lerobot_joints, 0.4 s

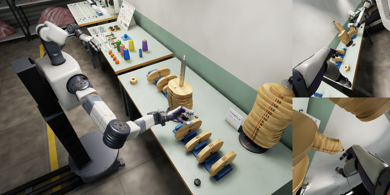R joints 92 96 -126 110 -40 -75 56, 446 -676 237, 17 -99 1, 91 16 38, 16, tips 15 25 125, 15 69 126, 6 43 74, -10 40 66, -21 39 60. L joints 7 68 26 130 121 -78 -25, 355 251 334, 12 -32 -94, -32 88 -34, 96, tips 15 12 123, 21 -106 124, 4 -106 125, -13 -107 122, -28 -104 102. Torso joints 593. Base. Camera -110 -998 998, 44 58 -69, 76 -65 -6
{"right_j1.pos": 91.8, "right_j2.pos": 96.3, "right_j3.pos": -125.7, "right_j4.pos": 110.2, "right_j5.pos": -39.7, "right_j6.pos": -75.4, "right_j7.pos": 55.9, "right_grip.pos": 17, "right_thumb_x.pos": 14.8, "right_thumb_y.pos": 25.1, "right_thumb_z.pos": 124.8, "right_index_x.pos": 15.0, "right_index_y.pos": 69.0, "right_index_z.pos": 125.7, "right_middle_x.pos": 6.4, "right_middle_y.pos": 43.2, "right_middle_z.pos": 74.3, "right_ring_x.pos": -9.8, "right_ring_y.pos": 40.0, "right_ring_z.pos": 65.9, "right_little_x.pos": -21.1, "right_little_y.pos": 38.9, "right_little_z.pos": 59.7, "left_j1.pos": 7.1, "left_j2.pos": 68.3, "left_j3.pos": 25.9, "left_j4.pos": 129.6, "left_j5.pos": 121.0, "left_j6.pos": -78.3, "left_j7.pos": -25.5, "left_grip.pos": 100, "left_thumb_x.pos": 15.0, "left_thumb_y.pos": 12.0, "left_thumb_z.pos": 123.1, "left_index_x.pos": 21.1, "left_index_y.pos": -105.7, "left_index_z.pos": 124.2, "left_middle_x.pos": 4.0, "left_middle_y.pos": -106.2, "left_middle_z.pos": 125.3, "left_ring_x.pos": -12.5, "left_ring_y.pos": -106.9, "left_ring_z.pos": 121.5, "left_little_x.pos": -28.1, "left_little_y.pos": -104.4, "left_little_z.pos": 102.2, "t1.pos": 593.1, "forward.pos": 0.0, "left.pos": 0.0, "turn_left.pos": 0.0}

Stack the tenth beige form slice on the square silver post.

{"right_j1.pos": 95.8, "right_j2.pos": 93.0, "right_j3.pos": -121.0, "right_j4.pos": 100.4, "right_j5.pos": -16.8, "right_j6.pos": -76.0, "right_j7.pos": 71.4, "right_grip.pos": 17, "right_thumb_x.pos": 14.9, "right_thumb_y.pos": 25.1, "right_thumb_z.pos": 124.8, "right_index_x.pos": 14.8, "right_index_y.pos": 68.6, "right_index_z.pos": 125.7, "right_middle_x.pos": 6.3, "right_middle_y.pos": 43.4, "right_middle_z.pos": 73.8, "right_ring_x.pos": -9.9, "right_ring_y.pos": 40.0, "right_ring_z.pos": 65.8, "right_little_x.pos": -20.8, "right_little_y.pos": 38.8, "right_little_z.pos": 59.7, "left_j1.pos": 7.1, "left_j2.pos": 68.3, "left_j3.pos": 25.9, "left_j4.pos": 129.6, "left_j5.pos": 121.0, "left_j6.pos": -78.3, "left_j7.pos": -25.5, "left_grip.pos": 100, "left_thumb_x.pos": 15.0, "left_thumb_y.pos": 11.9, "left_thumb_z.pos": 123.1, "left_index_x.pos": 21.1, "left_index_y.pos": -105.6, "left_index_z.pos": 124.2, "left_middle_x.pos": 4.0, "left_middle_y.pos": -106.2, "left_middle_z.pos": 125.3, "left_ring_x.pos": -12.6, "left_ring_y.pos": -106.9, "left_ring_z.pos": 121.5, "left_little_x.pos": -28.2, "left_little_y.pos": -104.4, "left_little_z.pos": 102.2, "t1.pos": 593.1, "forward.pos": 0.1, "left.pos": 0.0, "turn_left.pos": 0.0}
